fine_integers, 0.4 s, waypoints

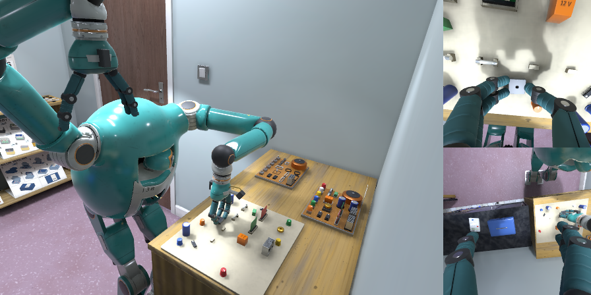R 330 -291 448, 0 0 -100, 0 100 0, 126, tips 0 -75 146, 12 74 147, -12 74 147. L 405 46 29, 0 0 -100, 14 -99 0, 23, tips 0 20 145, 12 -20 147, -12 -20 146. Base. Camera 850 -575 624, -54 74 -40, 79 61 5
33012,-29051,44792,17,31409,2,12610,0,-7488,14559,1152,7362,14674,-1151,7362,14674,40474,4571,2934,31328,2159,-41,2332,0,2050,14511,1151,-2002,14665,-1151,-1981,14642,0,0,0

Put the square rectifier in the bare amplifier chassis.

32995,-29052,44806,16,31405,2,12610,0,-7487,14559,1151,7360,14675,-1152,7360,14675,40448,7476,7072,30963,5224,-16,869,0,988,14152,1151,-1222,14433,-1152,-1100,14371,3,4,0
